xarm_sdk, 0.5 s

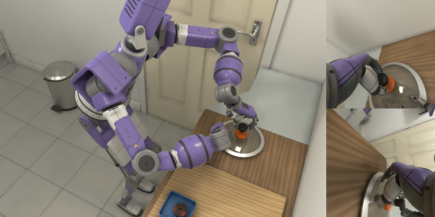R 481 59 31, 40 45 -80, -75 66 0, 27, tips 12 18 124, 14 76 125, 6 44 67, -10 41 59. L 537 116 88, 0 -1 -100, -84 -54 0, 49, tips 15 -15 125, 24 -78 126, 7 -79 125, -10 -40 66. Base. Camera 637 -804 1098, -33 61 -72, 88 47 0
right.set_servo_cartesian([481.0, 59.2, 31.2, 180.0, 37.0, -131.3])
right.set_gripper_position(240)
right.move_thumb(11.9, 17.8, 123.8)
right.move_index(13.7, 76.0, 124.5)
right.move_middle(6.5, 43.8, 67.4)
right.move_ring(-9.8, 41.2, 59.4)
left.set_servo_cartesian([536.6, 116.3, 87.5, 179.9, -0.6, -57.0])
left.set_gripper_position(431)
left.move_thumb(15.1, -14.9, 124.6)
left.move_index(23.6, -78.2, 125.7)
left.move_middle(6.6, -78.9, 125.2)
left.move_ring(-9.9, -40.2, 65.8)
base.move(0.0, 0.0, 0.0)

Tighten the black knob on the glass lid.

right.set_servo_cartesian([484.0, 60.5, 19.1, 180.3, 36.3, -131.1])
right.set_gripper_position(106)
right.move_thumb(14.9, 22.9, 123.7)
right.move_index(15.7, 71.2, 124.4)
right.move_middle(6.5, 44.0, 69.0)
right.move_ring(-9.8, 41.7, 60.5)
left.set_servo_cartesian([536.8, 116.6, 85.9, 179.7, 0.3, -0.8])
left.set_gripper_position(432)
left.move_thumb(15.1, -14.6, 124.6)
left.move_index(23.6, -78.3, 125.7)
left.move_middle(6.6, -79.0, 125.1)
left.move_ring(-9.9, -40.2, 65.9)
base.move(0.0, 0.1, 0.0)
